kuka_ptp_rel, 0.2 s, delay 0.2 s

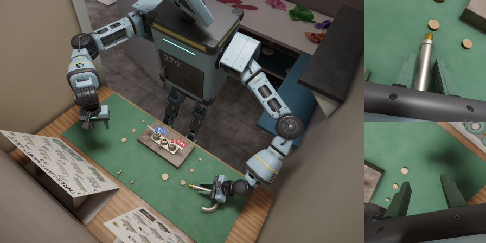R joints 94 26 -83 82 82 -92 11, 526 -130 198, 0 0 -100, 71 -70 0, 50. L joints 64 70 -91 79 152 -44 72, 428 382 28, 26 -73 -63, -94 -34 0, 31. Torso joints 498. Base. Camera 812 447 1058, -51 -28 -81, -57 82 7

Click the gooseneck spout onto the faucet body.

L: PTP_REL {A1 0.02, A2 -0.05, A3 -0.05, A4 0.01, A5 -0.01, A6 0.01, A7 0.04}
L: GRIP(1.6)
